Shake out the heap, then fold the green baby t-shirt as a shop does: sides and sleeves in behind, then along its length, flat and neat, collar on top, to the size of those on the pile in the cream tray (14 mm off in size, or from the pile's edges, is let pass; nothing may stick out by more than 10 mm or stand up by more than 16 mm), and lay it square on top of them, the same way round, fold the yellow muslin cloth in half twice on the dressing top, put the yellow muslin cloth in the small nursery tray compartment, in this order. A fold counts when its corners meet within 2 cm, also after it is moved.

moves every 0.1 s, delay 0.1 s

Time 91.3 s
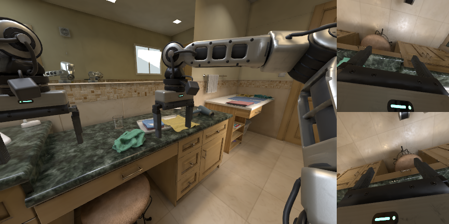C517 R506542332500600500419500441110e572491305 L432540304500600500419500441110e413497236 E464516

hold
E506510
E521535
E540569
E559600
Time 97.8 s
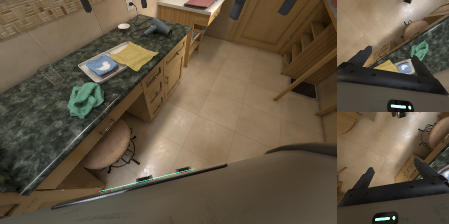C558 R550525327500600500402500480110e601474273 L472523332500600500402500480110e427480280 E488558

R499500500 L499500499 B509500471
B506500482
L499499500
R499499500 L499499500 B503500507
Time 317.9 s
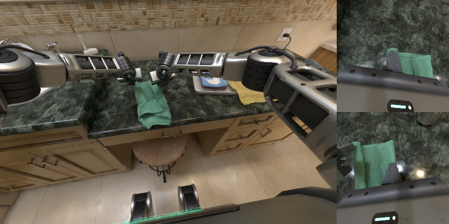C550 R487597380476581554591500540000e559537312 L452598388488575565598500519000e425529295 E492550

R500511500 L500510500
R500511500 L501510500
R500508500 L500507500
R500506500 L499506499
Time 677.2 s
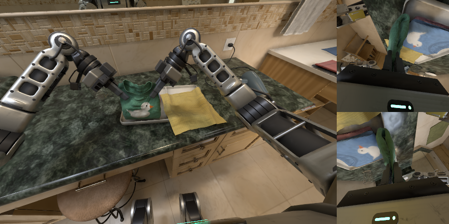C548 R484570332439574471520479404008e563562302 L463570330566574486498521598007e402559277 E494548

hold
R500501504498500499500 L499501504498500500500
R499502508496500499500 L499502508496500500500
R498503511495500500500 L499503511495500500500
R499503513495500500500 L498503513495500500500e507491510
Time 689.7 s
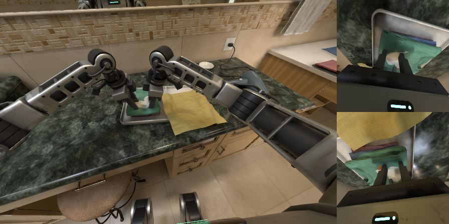C548 R481592343473596507510510401032e557558305 L465592341525596513488490599033e405556281 E494548

R500507500 L500507500
R500505500 L500504500
L500502500
hold
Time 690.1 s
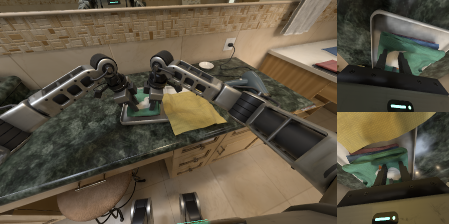C548 R481594343473596507510510401032e557559304 L465594341525596513488489599030e405557281 E494548

hold
hold
L500500500500500500503
hold
hold
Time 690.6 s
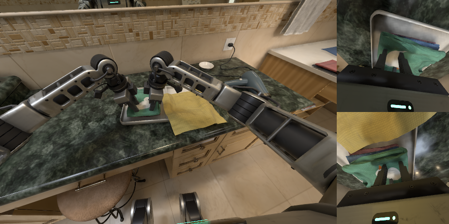C548 R481594343473596507510510401032e557559304 L465594341525596513488489599033e405557281 E494548

L500500500500500500497
hold
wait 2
R500495500 L500495500
R500490500 L500489500
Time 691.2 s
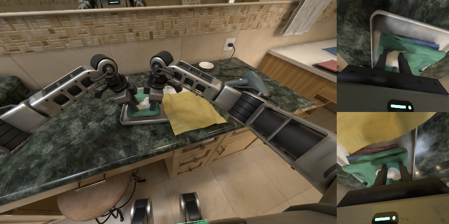C548 R481594343473596507510510401032e557558304 L465594341525596513488489599030e405557281 E494548

R500486500 L500486500500500500503
R501486500 L502487500
R505488501 L506489501
R510491501 L509491501
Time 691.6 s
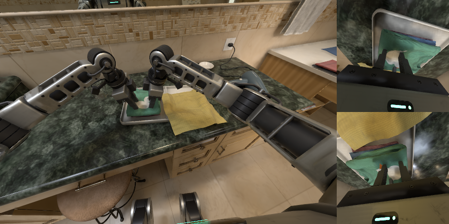C548 R481589343473596507510510401032e557556305 L466589341525596513488489599033e405554282 E494548

R512494502 L511494501
R512497502 L512497501
R509505502 L510504502
R505513502 L506512503
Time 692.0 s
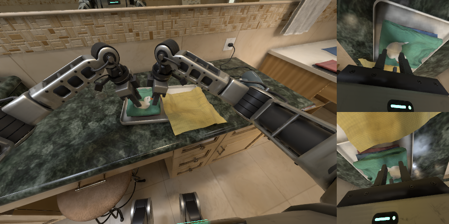C548 R486586343473596507510510401032e561556305 L470587341525596513488490599033e409554285 E494548

R502514501 L503514502
R501512501 L501512501
R500510500 L500510500
R500509500 L500509500
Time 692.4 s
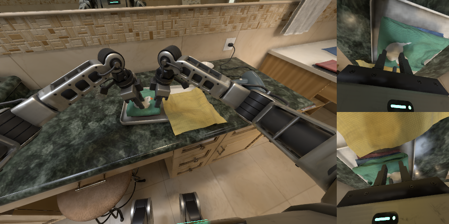C548 R487592344473596507510510401032e562558304 L472592342525596513488490599033e409556284 E494548

R500506500 L499507500500500500497
R500504500 L499504500
L500502500
R500501500
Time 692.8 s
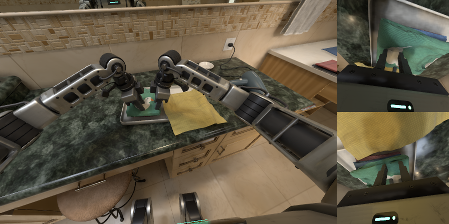C548 R487594344473596507510510401032e562559304 L471594342525596513488490599030e409557284 E494548

hold
R500500500
R500497500 L500497500500500500503
R500493500 L499493500
R500488501 L499488500
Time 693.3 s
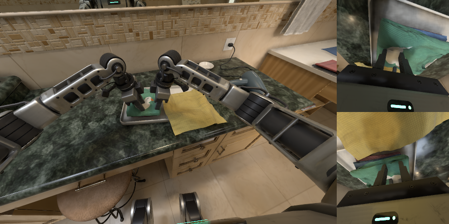C548 R487593344473596507510510401032e562558304 L472593342525596513488490599033e409556284 E494548

R500485501 L498485501500500500497
R500484501 L498484501
R501485501 L497485501
R502487503499500502500 L492486502499500498500
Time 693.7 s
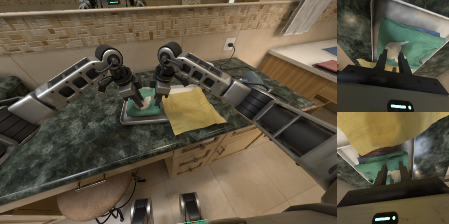C548 R487587344473596507510510401032e561555305 L471587342525596513488490599030e409554285 E494548

R505488504498500504500 L487487502499500496500
R508488506496499507500 L479489503498500493500
R511488508495499509500 L474489503497501490503
R512489509495499510500 L470489504497501488500
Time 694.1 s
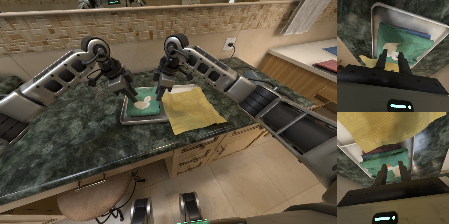C548 R490581347464593502510506401032e565555305 L462581344534593510487494599032e404552282 E494548

R512490509495499511500 L470489504497501488500
R510491508495499510500 L473491503497501489500
R509493507496499507500 L479494502498501492500
R504496503498499504500 L488497501499501496500
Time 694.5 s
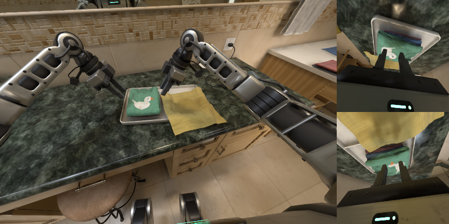C548 R495577350451587495511501401032e569555304 L451578345549587506488499599033e398552278 E494548

L497498501
R500500500 L500499501500500500500
hold
R500500501 L501501500
R497502503500500498500 L503503503500500502500
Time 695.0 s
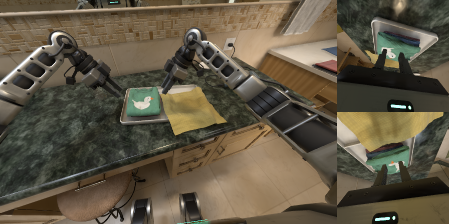C548 R495577350450586494512500401032e569555304 L450577345550587506489500599033e398552278 E494548

R492505505500500495500 L505505507499500505500
R488506508501500493500 L507506511499500507500
R487507510501500493500 L509506513499500507500
R486507511501500492500 L510507513499500508500
